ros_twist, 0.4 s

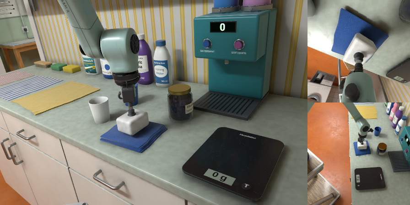R 710 -306 931, 0 0 -100, 0 -100 0, 0. Camera 89 -323 1233, 91 -7 -40, -12 -99 -10

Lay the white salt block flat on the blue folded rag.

twist: {linear: {x: 0.002, y: 0.003, z: -0.012}, angular: {x: 0.00, y: 0.00, z: 0.00}}
gripper: {position: 0.000}
